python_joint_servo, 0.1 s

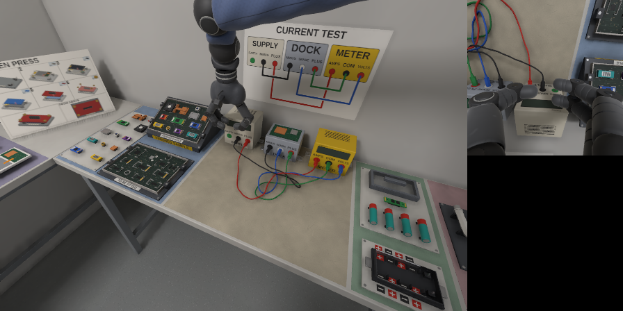R joints 122 -12 -106 87 -69 25 96, 666 339 131, 13 1 -99, -7 100 1, 24, tips 0 -24 159, 15 22 160, -15 23 160. Torso joints 564. Camera 130 40 528, 67 36 -65, 47 -88 0
arm.servo_j([2.123, -0.206, -1.849, 1.514, -1.209, 0.430, 1.680])
arm.gripper.move(0.024)
arm.move_thumb(0.000, -0.024, 0.159)
arm.move_index(0.015, 0.022, 0.160)
arm.move_middle(-0.015, 0.023, 0.160)
torso.move(0.564)

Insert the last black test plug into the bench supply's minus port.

arm.servo_j([2.129, -0.098, -1.767, 1.702, -1.136, 0.261, 1.805])
